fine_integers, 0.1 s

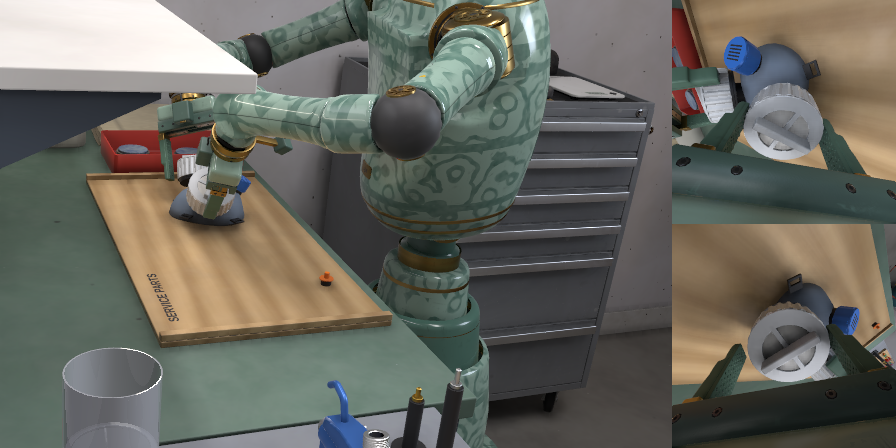R 477 22 76, -10 56 -82, -86 36 35, 94. L 459 144 78, 11 -57 -81, 14 82 -56, 78. Base. Camera 631 1540 570, -25 -90 -35, -97 23 11
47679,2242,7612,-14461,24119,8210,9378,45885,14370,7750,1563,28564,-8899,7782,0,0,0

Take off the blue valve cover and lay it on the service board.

47986,610,9959,-14459,24117,8204,9378,45775,14273,7673,1576,28687,-8891,6497,-1,-7,-1
